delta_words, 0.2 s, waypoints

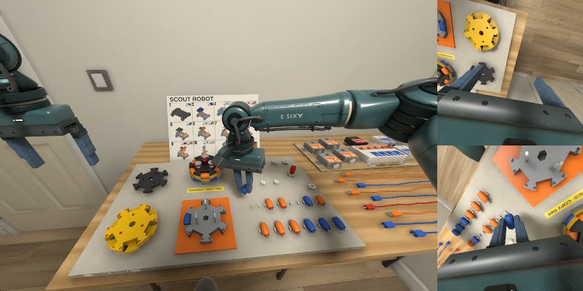R 75 326 294, 15 98 -13, -88 19 44, 19. L -347 203 260, 0 100 0, -100 0 -7, 110. Base. Head -4 32. Camera 425, 0 53 85, 100 0 0

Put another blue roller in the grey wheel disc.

R left 59 up 6 tipnear 1 cw 11 tipright 3 close 8 L tipaway 0 B500500500 E501501
